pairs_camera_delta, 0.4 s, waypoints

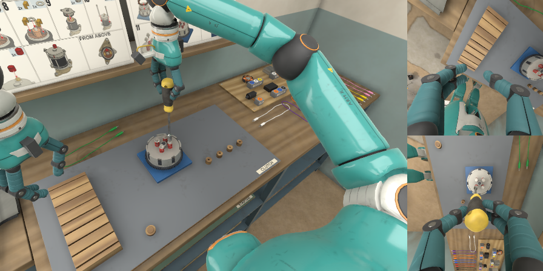R -95 -120 595, -7 68 73, -65 -58 48, 24, tips 0 -21 145, 12 21 146, -12 19 147. L -307 86 430, -9 68 73, 39 -65 66, 30, tips 0 24 145, 12 -23 147, -12 -23 147. Base. Camera 692, 9 -68 -73

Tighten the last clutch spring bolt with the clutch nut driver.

R: position x=+0 y=+7 z=+8 rotation rx=+1.3 ry=-6.5 rz=-6.6 grip=-15 thumb thumb_x=+0 thumb_y=+13 thumb_z=-4 index index_x=+0 index_y=-11 index_z=-4 middle middle_x=+0 middle_y=-8 middle_z=-2 | L: position x=+0 y=+0 z=+0 grip=-1 thumb thumb_x=+0 thumb_y=+0 thumb_z=+0 index index_x=+0 index_y=+1 index_z=+0
